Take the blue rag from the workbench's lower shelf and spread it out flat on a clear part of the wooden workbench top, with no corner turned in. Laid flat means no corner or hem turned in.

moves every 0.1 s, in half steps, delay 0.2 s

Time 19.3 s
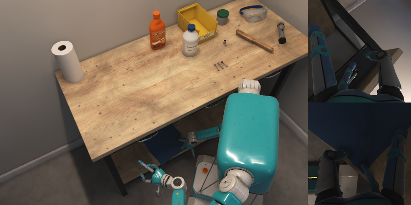C554 R540950469485597519583502556035t500463622i592500612m500512621r406500611e607857459 L472828377419531549448498415030t500522623i595500610m500478623r405500610e517794281

Rm500499502
Rm500499502
R513516499m500499502
R513514499m500499502
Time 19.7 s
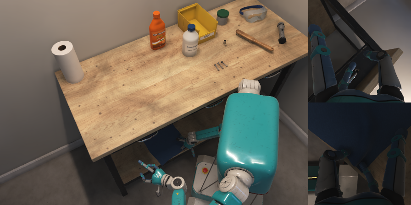C554 R540950469485597519583502556031t500463622i592500612m500508621r406500611e607857459 L472828377419531549448498415030t500522623i595500610m500478623r405500610e517794281

R513512499m500499502r498500498
R512510498m500498502
R512508498
R510506497m500497503
R510494497501496498500m500496503
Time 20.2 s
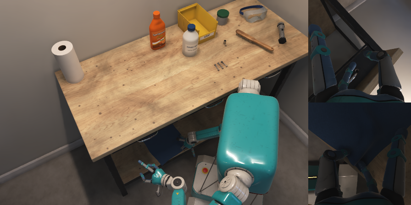C554 R540950469486597519583501556028t500462623i592500612m500504622r407500611e608857459 L472828377419531549448498415030t500522623i595500610m500478623r405500610e517794281

R512482496498492504500m500496502
R530468495494478515500t500513497i503500498m500485490r498500498e580502511
R553456487489462528500t500526491i501500500m500467471r501500500e625496527
R553444472487458527500t500502500i503500497m500502501r497500497e622488530
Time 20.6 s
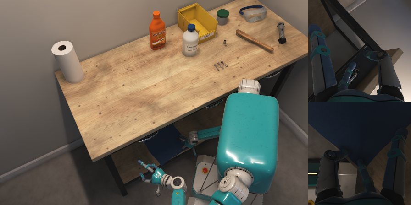C554 R542947468483597517580504560024t500463623i593500612m500500625r407500611e611857459 L472828377419531549448498415030t500522623i595500610m500478623r405500610e517794281

R534432453485462520500t500500502m500511508e589484525
R516430440487468512500t500499503m500516511e557486519
R506432431488470508500t500502501i503500497m500512503
R497432428488472504500t500505500m500507500
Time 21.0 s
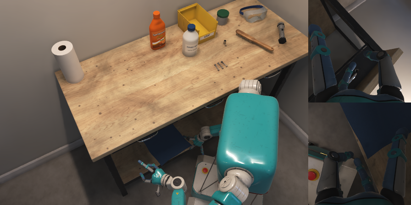C554 R551935461464593499558523578008t500472622i593500612m500494622r408500612e634856464 L472828377419531549448497415030t500522623i595500610m500478623r405500610e517794281

R493436426488474502500t500507500
R490438423489474500500e493504501
R488438424492474499500t500506500
R485438425492474499500t500505500
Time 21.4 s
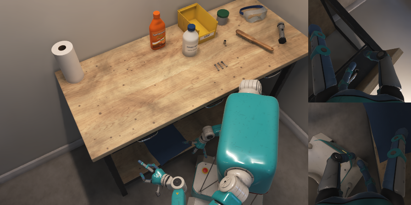C554 R550921444463592484540531586010t500478623i593500612m500501623r407500612e639854465 L472828377419531549448497415030t500522623i595500610m500478623r405500610e517794281

R484440422494476500500t500505500
R486440423496476500500t500505500
R486440427496476500500t500505500e463506485
R493462454496484498500t500505500
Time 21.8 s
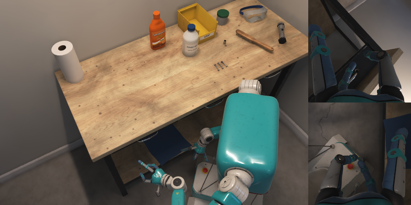C554 R547907427468591472523536591004t500484623i593500612m500502623r407500612e635856463 L472828377419531549448497415030t500522623i595500610m500478623r405500610e517794281

R496486483t500505500
Rt500505500
Rt500505500
Rt500506500
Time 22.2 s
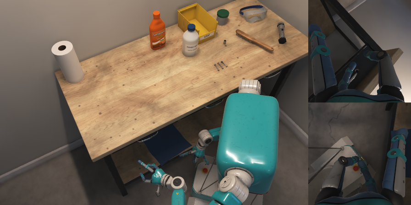C554 R546901419471590468514537592000t500490623i593500612m500503623r407500612e629856461 L472828377419531549448497415030t500522623i595500610m500478623r405500610e517794281

Rt500505498m500496498
R498506514503506499500t500502498m500495497
R492522546504516495500t500491499m500507499
R487536568507524492500t500480500m500522500
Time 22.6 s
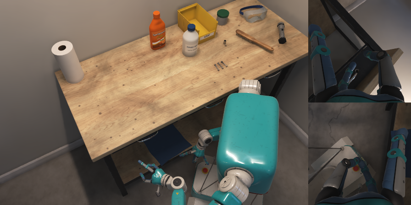C554 R546901419471590468515537592000t500494624i593500612m500504624r407500612e629856461 L472828377419531549448498415030t500522623i595500610m500478623r405500610e517794281

R487542575510528491500t500478500m500528500
R490544573512530492500t500482500e493502506
R491548570512530492500e490502504
R494548562514530493500e488502497
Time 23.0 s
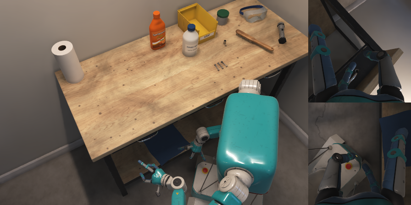C554 R543909434472594479534530589034t500475623i593500612m500522623r407500612e629857461 L472828377419531549448498415030t500522623i595500610m500478623r405500610e517794281

R496546559514532493500e487500490
R497546555515532491500e483500489
R496546552515532491500e479502489
R497548550516532493500e474502489
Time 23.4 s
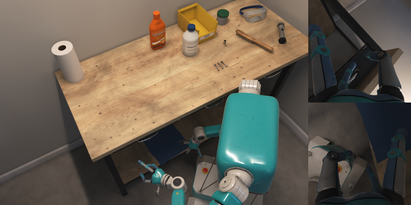C554 R542921448475597495555519581049t500468623i593500612m500531623r407500612e626857461 L472828377419531549448497415030t500522623i595500610m500478623r405500610e517794281

R500552548516530493500e471502492
R498558547514530493500e463502496
R497566544514530493500e454502501
R498556536510522496500
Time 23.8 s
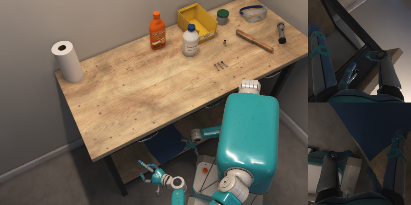C554 R541933460481598511574506567050t500468623i593500612m500532623r407500611e620857459 L472828377419531549448497415030t500522623i595500610m500478623r405500610e517794281

R500526517505510498500
hold
hold
hold
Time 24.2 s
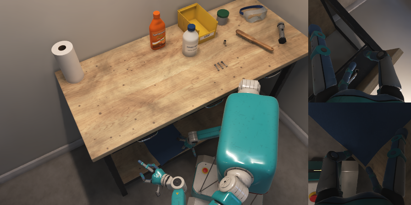C554 R541942466486597519582500557050t500468623i593500612m500532623r407500611e613858460 L472828377419531549448498415030t500522623i595500610m500478623r405500610e517794281

R488518508
R479534515
R482528512
R494516504
R500512500
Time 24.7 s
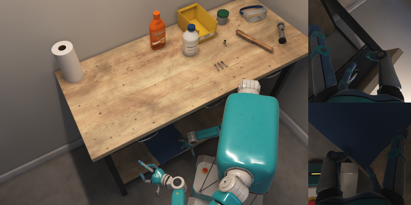C554 R538946467487597519582500557050t500468623i593500612m500532623r407500611e608858461 L472829377419531549448497415030t500522623i595500610m500478623r405500610e517794281

R501510498
R500504500
hold
hold
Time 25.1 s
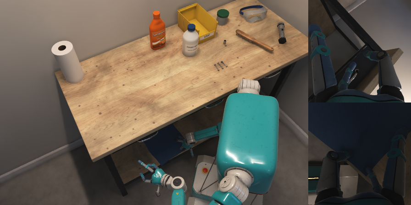C554 R538950468487597519582500557049t500469623i593500612m500532623r407500611e605857462 L472828377419531549448498415030t500522623i595500610m500478623r405500610e517794281

R502502501t500505500m500496500
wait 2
Rt500505500m500496500
Rt500505500
Rm500497501
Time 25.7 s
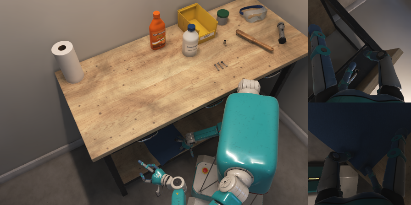C554 R537950468486597519582500557043t500473623i593500612m500529622r407500611e605857462 L472829377419531549448498415030t500522623i595500610m500478623r405500610e517794281

Rt500505500m500497501
Rt500504500m500496500
Rt500505500m500496500
R503504499t500505500m500496500
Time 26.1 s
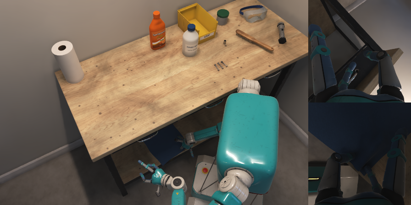C554 R537950468486597519582500557035t500477623i593500612m500526623r407500611e605857462 L472829377419531549448498415030t500522623i595500610m500478623r405500610e517794281

Rm500496500
Rt500504500m500496500
Rt500504500
Rt500504501m500496501
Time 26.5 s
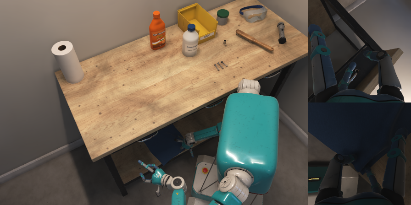C554 R537950468486597519582501557026t500483623i593500612m500523623r407500611e604857462 L472828377419531549448498415030t500522623i595500610m500478623r405500610e517794281

Rt500504501
Rt500504501m500496501
Rt500505500m500495500
R506504502499502497500t500506500m500495500
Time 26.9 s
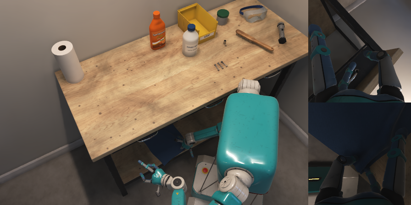C554 R537950467486597519582501557018t500487623i593500612m500519623r407500611e604857462 L472828377419531549448498415030t500522623i595500610m500478623r405500610e517794281

Rt500505500m500495500
Rt500505500m500495500
R506504500t500505500m500495500
Rt500505500m500495500
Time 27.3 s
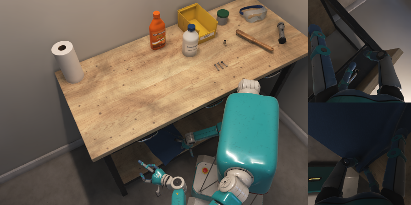C554 R537950468486597519582501557006t500494623i593500612m500514623r407500611e604857462 L472829377419531549448498415030t500522623i595500610m500478623r405500610e517794281

R506502500t500505500m500495500
R506488500499496502500t500501500m500494500
R511468500498492506500t500513492i503500498m500483490r498500498
R541452484493480517500t500525481i500500499m500467474r501500500e598502503
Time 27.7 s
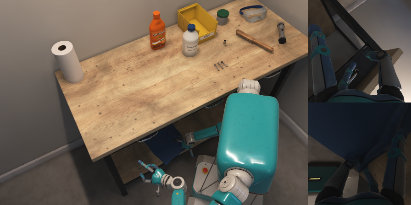C554 R537949468486597519582501557000t500497624i593500612m500511624r407500611e604857462 L472828377419531549448498415030t500522623i595500610m500478623r405500610e517794281

R581446466488468525500t500526481i496500503r504500503e650492509
R580440453484468524500t500523485i495500504m500472480r505500504e640484512
R552434446483472515500t500525482i495500504m500468475r504500503e594482512
R527434444485474509500t500528478i494500504m500465470e557486514
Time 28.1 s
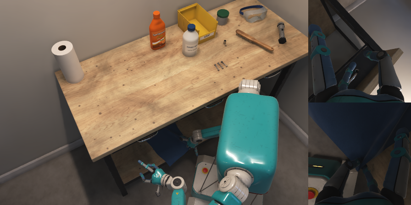C554 R546941464474596511573512567000t500498624i592500612m500509624r410500614e625857462 L472828377419531549448497415030t500522623i595500610m500478623r405500610e517794281

R515434441485474505500t500530474i494500504m500462464r502500501
R508436438487474501500t500533471i494500504m500460460
R500438435487474501500i494500503m500460460r502500501
R494440435487476499500t500531474i494500503m500462465r504500502
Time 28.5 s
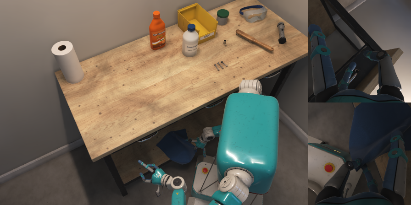C554 R554926452465594494557526578000t500498624i586500616m500509624r414500617e640854465 L472828377419531549448497415030t500522623i595500610m500478623r405500610e517794281

R490438433490476498500t500525481i495500503m500468475r505500503e484506502
R489440433490476498500t500519487i494500503m500476484r506500503
R489442433490476498500
R489442433492476499500i498500501
